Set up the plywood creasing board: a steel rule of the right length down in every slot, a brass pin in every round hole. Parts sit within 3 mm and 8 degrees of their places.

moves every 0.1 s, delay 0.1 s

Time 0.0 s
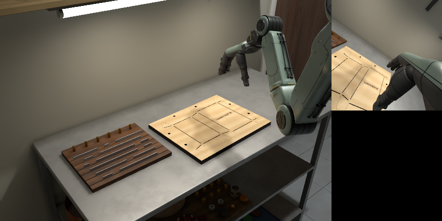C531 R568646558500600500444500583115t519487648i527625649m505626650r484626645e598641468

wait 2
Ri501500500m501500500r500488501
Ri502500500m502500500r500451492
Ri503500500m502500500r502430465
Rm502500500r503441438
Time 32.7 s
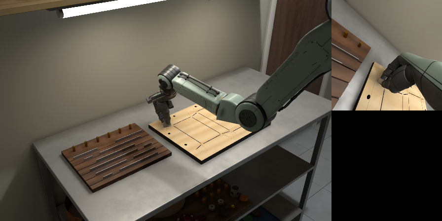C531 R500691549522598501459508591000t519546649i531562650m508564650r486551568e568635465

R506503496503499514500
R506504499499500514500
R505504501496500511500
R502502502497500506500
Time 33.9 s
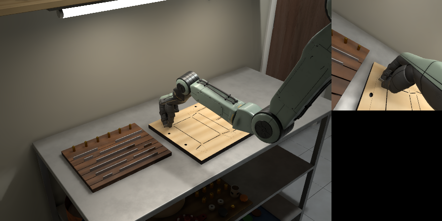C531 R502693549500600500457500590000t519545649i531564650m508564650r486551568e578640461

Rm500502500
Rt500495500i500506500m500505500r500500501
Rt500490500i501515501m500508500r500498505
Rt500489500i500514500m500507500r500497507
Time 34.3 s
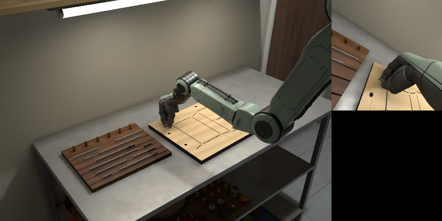C531 R502693549500600500457500590009t519541649i531569650m508569650r486550570e578640461

Rt501491500i499510499r500498508
R500500500i499505499r500500506
R500493500t501501500r500501505
R498484499t500504500i500498500
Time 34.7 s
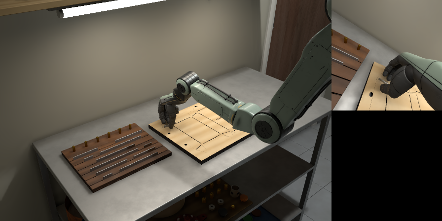C531 R502692549500600500457500591024t520533648i530579649m508573650r486548578e578640460

R492479494500499500500t500505500i500498501
R483479487500498500500i500497501
R472486479500498500500i500496500
R463493472500497500500t500502499i500499499m500499499
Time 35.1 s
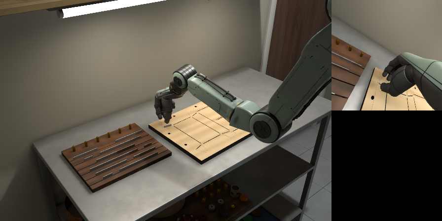C531 R495684543500600500456500590017t520538648i530576650m508573650r486549580e575639460

R456498467500496500500t500506499i500498499m500497499r500500497
R452499464500496500500t500499500i501500500m500500499r500499500
R451500462500496500500t500502500i500498500m500499500r500500499
R451499462500496500500t500504499i500497500m500498500r500500497
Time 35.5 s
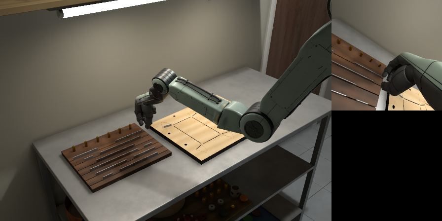C531 R474684528500600500450500587014t520540648i531574649m508572649r486548579e565636458

R450499463500495500500t500507498i499496499m500497499
R450500463499495501500t499497501i500500501m500502501r500500502
R451500463499496501500
R453500463500496501500
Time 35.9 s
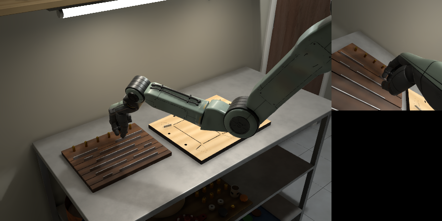C531 R451684512501600500445500583012t519541648i530573650m508572650r486549579e551629456

R456499466500496501500r500500501
R461500470500496501500
R468502476500497501500
R475507481
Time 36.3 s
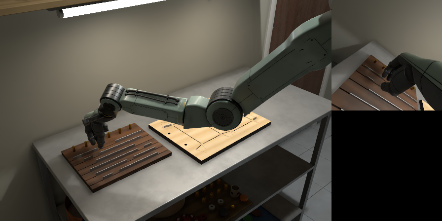C531 R433684499500600500440500580015t519539649i531573650m508573650r486549580e537620453

R484511488500499500500
R493512494500499500500
R498508498
hold
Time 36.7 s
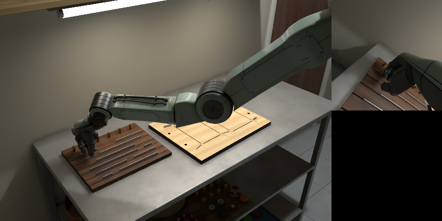C531 R429689495501600500439500579015t519539649i531573650m508573650r486549580e532616452

hold
hold
hold
R500506500t500504500i500495500m500496500
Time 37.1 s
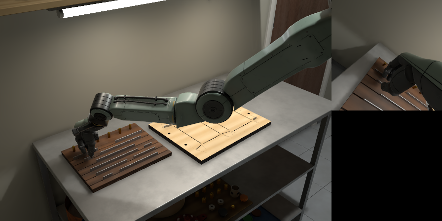C531 R429689495500600500439500579015t519539649i531573650m508573650r486549580e532616452

R500511500t500505500i500494500m500495500
R500512501t500505500i500493500m500494500
R500510500t500505500i500493500m500494500
R501506500t500504500m500494500
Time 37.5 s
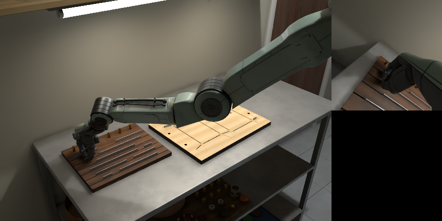C531 R429693496500600500439500579002t519545649i531566651m508566650r486549580e531614453

Rt500502500i500496499
Rt501503499m500499499r500500499
R500502500t501507497i499496498m500498498r500500497
Rt501510496i498495497m500497497r500500496
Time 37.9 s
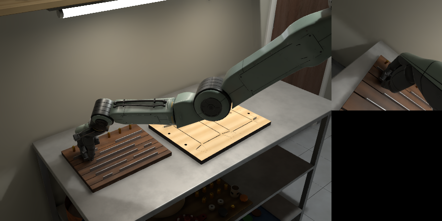C531 R429694496500600500439500579000t519546649i531563650m508564650r486549579e531614453

Ri498495498
Rt501510497i499494498r500500497
Rr500500497
Rr500500497
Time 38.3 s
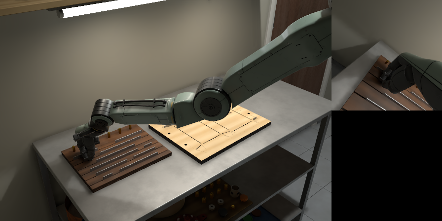C531 R429694496500600500439500580000t519546648i531563650m508563649r486549574e531614453

R500500500r500501497
R500493500r500501497
R501485501
R505477504500499500500r500501497
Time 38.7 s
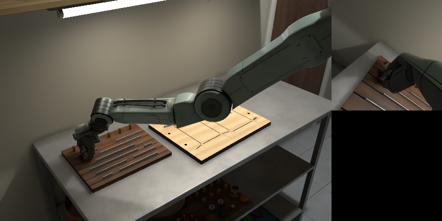C531 R429691496500600500439500580000t519547648i531563650m509564649r486550571e532616452

R512474509
R523478518500498499500
R533486527501497498500m499495498r500501499
R541494534502497498500
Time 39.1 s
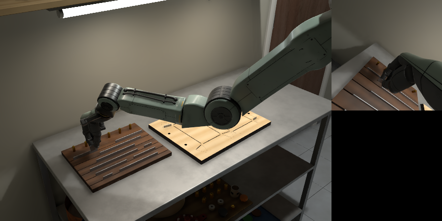C531 R438681503501600501437500578000t519547648i531563650m508564649r486551568e542624454

R545498537502497497500
R548500538501496497500
R548500539501496497500
R548501539502497497500
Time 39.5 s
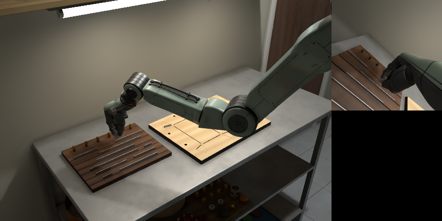C531 R460681519504600504433500574000t519547648i531563650m508564649r486551568e557632458

R548501539503497498500
R548501538502496498500
R548500538502496497500
R547500538502497497500
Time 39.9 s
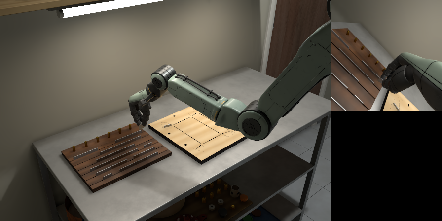C531 R481681536507599508428500570000t519547648i531563650m508564649r486551568e569637461

R547500538502497497500
R548501538502497497500
R548500538502497498500
R547500537503496498500
